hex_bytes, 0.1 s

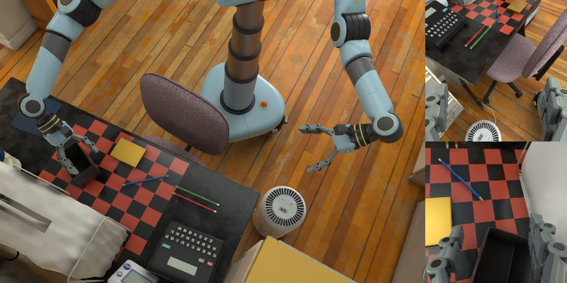R -407 1023 349, 49 72 -49, -54 -19 -82, 78. L 271 934 352, -82 57 -6, -7 0 100, 104. Camera 1153, 0 93 38, 100 0 0

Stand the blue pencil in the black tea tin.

8A07A48D689A73E73261B8017FF8027FF800801000
